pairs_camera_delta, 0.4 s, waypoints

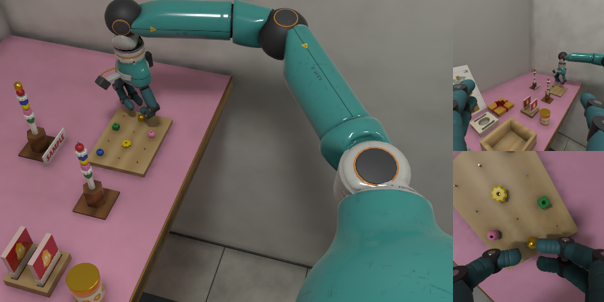R -189 -88 1183, 1 69 72, -68 -52 51, 16, tips 0 -17 129, 12 16 130, -12 16 130. L -205 241 463, -35 -64 69, 94 -22 28, 126, tips 0 75 145, 12 -74 147, -12 -74 147. Base. Camera 1654, 0 -68 -73

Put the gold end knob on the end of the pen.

R: position x=+1 y=+2 z=+11 rotation rx=+0.1 ry=-0.5 rz=-0.7 grip=+1 thumb thumb_x=+0 thumb_y=-1 thumb_z=+1 index index_x=+0 index_y=+0 index_z=+0 middle middle_x=+0 middle_y=+0 middle_z=+1 | L: position x=+0 y=+0 z=+0 | base forward=+0 left=+0 turn_left=+0.0
